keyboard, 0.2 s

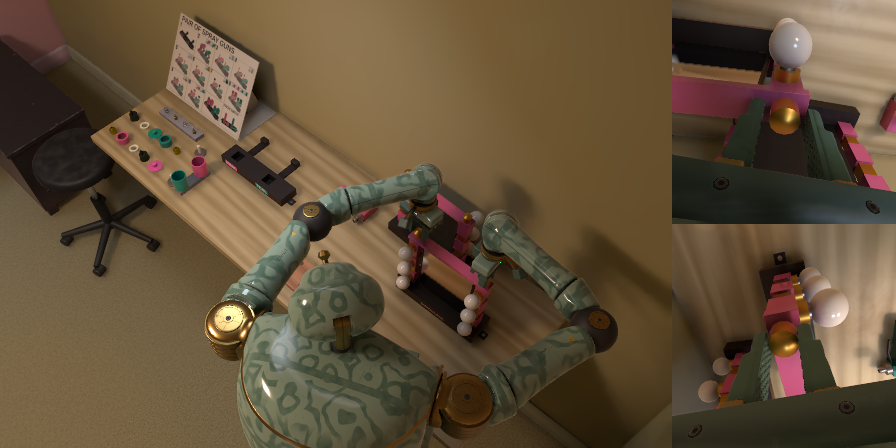R 330 1372 820, 1 100 0, -67 0 -74, 24. L 172 1375 971, 0 100 1, -64 -1 76, 34. Base. Camera 1641, -3 81 59, 100 3 0

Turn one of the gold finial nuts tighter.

R> d1 e22 x24 L> a1 q23
